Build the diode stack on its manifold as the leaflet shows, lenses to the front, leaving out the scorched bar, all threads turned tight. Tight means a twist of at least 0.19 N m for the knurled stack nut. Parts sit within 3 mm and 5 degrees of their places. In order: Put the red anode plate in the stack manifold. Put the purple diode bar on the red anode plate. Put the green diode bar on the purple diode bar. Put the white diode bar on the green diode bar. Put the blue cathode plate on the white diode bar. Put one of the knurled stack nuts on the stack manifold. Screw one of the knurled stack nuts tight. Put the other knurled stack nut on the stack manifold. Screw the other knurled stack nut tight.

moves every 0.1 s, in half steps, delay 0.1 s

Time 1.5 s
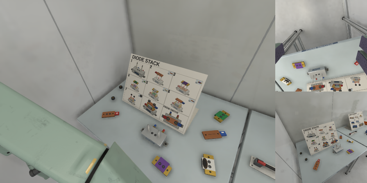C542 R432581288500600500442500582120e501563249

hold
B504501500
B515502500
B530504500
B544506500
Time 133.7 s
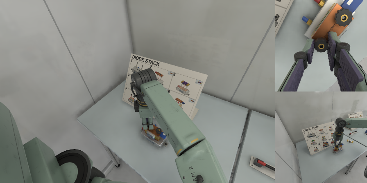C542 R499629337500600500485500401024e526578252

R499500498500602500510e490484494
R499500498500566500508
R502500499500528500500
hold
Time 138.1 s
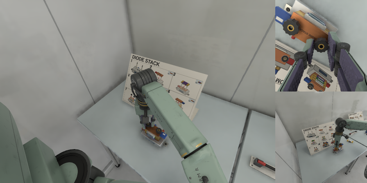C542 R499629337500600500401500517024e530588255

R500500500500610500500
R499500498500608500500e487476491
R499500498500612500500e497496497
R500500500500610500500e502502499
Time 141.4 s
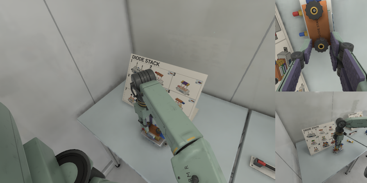C542 R499629337500600500425500434032e523572250

R500500500500414500500
R500500500500392500500
R500500500500390500500e530562521
R500500500500390500500e519540518
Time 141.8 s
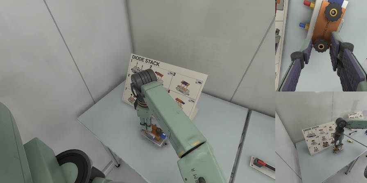C542 R499629337500600500474500404032e527581252

R500502500498392501500e510520508
R500500500499392498500e501500502
R500500500500392500500e501502502
R500500500500390500500e500500500
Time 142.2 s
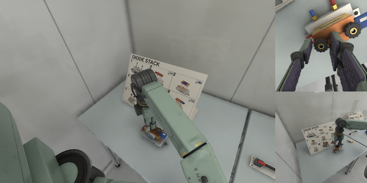C542 R499629337500600500549500413032e530586254

R500500500500392500500e500500500
R500500500500392500500e502504501
R500500500500392500500e499498498
R500500500500390500500e501502502
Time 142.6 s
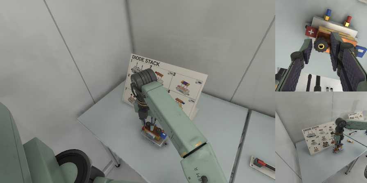C542 R499629337500600500596500472032e530587254

R499500498500392500500e499500498
R500500500500392500500e499498498
R500500500500392500500e502504499
R500500500500390500500e499500498
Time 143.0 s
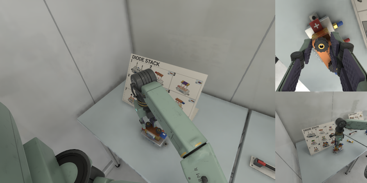C542 R499629337500600500588500547032e530587254

R500500500500390500500e497492495
R500500500500390500500e499498498
R500500500500392500500e499498498
R500500500500392500500e500502500
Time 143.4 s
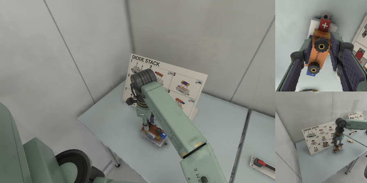C542 R499629337500600500530500595032e530586254

R500500500500390500500e500500500
R500500500500392500500e500500500
R500500500500392500500e502504499
R500500500500392500500e499498502
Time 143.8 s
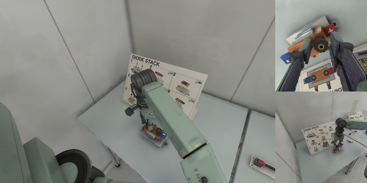C542 R499629337500600500454500589032e530586254

R500500500500392500500e501502502
R502500499500392500500e501502502
R500500500500396500482e506516509
R500500500500432500500
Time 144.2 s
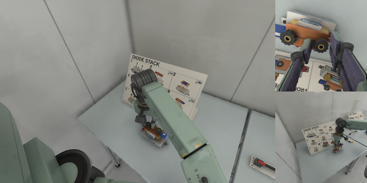C542 R499629337500600500405500531032e530587254

R500500500500468500500
hold
hold
hold
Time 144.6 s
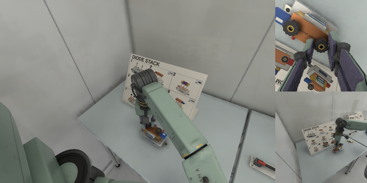C542 R499629337500600500400500509024e531590255

R500500500500544500500
R500500500500586500500
R500500500500606500500e472438481
R500500500500610500500
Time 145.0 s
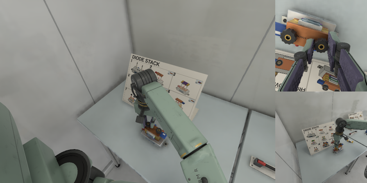C542 R499629337500600500411500545024e530586254

R500500500500610500500e483466490
R500500500500610500500e491484498
R500500500500608500500e498496501
R500500500500608500500e503506503
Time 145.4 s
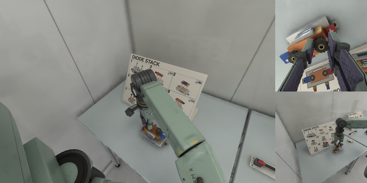C542 R499629337500600500469500595024e526578251

R500500500500608500500e501502502
R500500500500608500500e498496501
R500500500500608500500e500498500
R502500499500610500500e502504501
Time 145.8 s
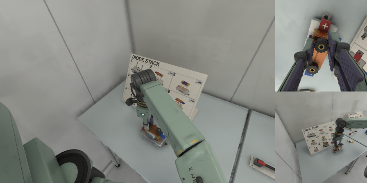C542 R498629337500600500544500590024e526578251

R502500499500608500500e502504501
R499500498500606500500e500502500
R499500498500610500500e495492497
R499500498500608500500e499498498
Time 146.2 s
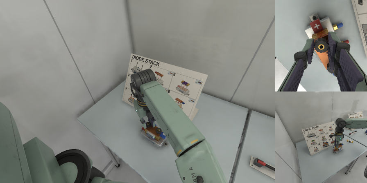C542 R499629337500600500594500534024e526578251

R499500498500608500500e504506501
R499500498500608500500e500502500
R499500498500606500500e500502500
R499500498500610500500e497496497
